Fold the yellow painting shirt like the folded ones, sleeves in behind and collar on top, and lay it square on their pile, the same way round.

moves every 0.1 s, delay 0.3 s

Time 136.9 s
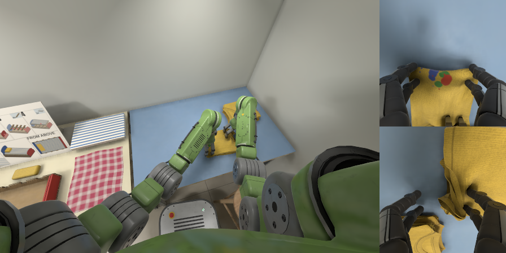C556 R570681361504600501403505476089t518450647i518555646m482550646r482450646e554626285 L523682340501600500476500597101t518560646i518443646m482441646r482558646e478625277 E492556

R508499501 Li500501500m500502500r500498500
R505500500 Lm500505501r500496501
R503500500i500497500 Lm500505501r500495501
Ri500499500
Ri500501500m500500501
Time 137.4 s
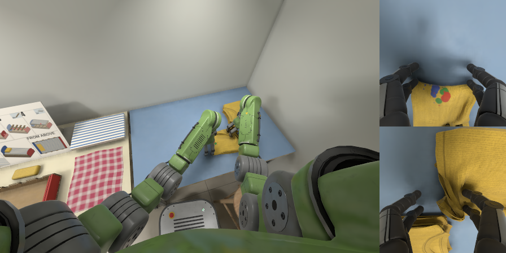C556 R574681362505600501403505475078t518450647i518544647m482550646r482450646e555625286 L523683340500600500476500597093t518555647i518445647m482441646r482559646e478625277 E492556

Ri500502500
Ri500503500
Ri500503500
Ri500503500
Ri500504500
Rm500500499
Ri500504500
hold
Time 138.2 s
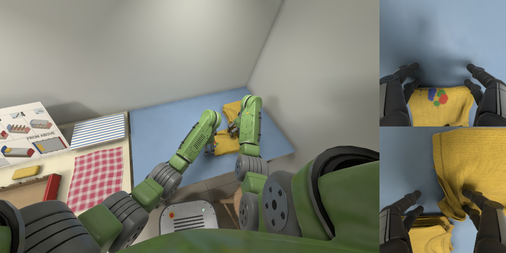C556 R575681363505600502403505475082t518450647i518548647m482550647r482450646e555625286 L523683340500600500476500597093t518555647i518446646m482445647r482555647e478625277 E492556

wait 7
Rm500500501
Ri500502499
hold
Rm500499500
hold
Ri500501500
hold
hold
Ri500500501
hold
hold
hold
hold
hold
hold
Rm500500499 L499496499i500501500m500502500
L499493499t500499500i500506500m500505500r500496500
L500489499t500488500i500520500m500519500r500482500
L500487499t500496500i500503500m500503500r500497500
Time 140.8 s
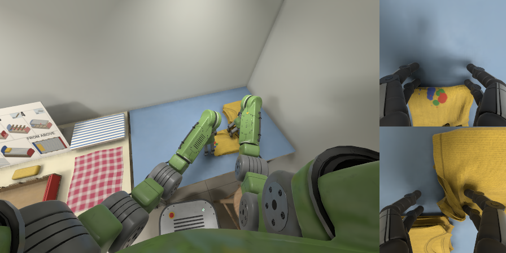C556 R575681363505600502403505475084t518450647i518550647m482550647r482450646e555625286 L523682340500600500476500597093t518555647i518446646m482445647r482555647e478625277 E492556

L501486499t500498500i500502500m500503500r500497500
Rm500500501 L504487500t500503500i500494500m500495500r500504500
L510489501t500502500i500499500m500500499r500498500
Rm500500501 L516490503t500498500i500499500m500499500r500500499
L520493503t500496500i500504500m500504500r500497500
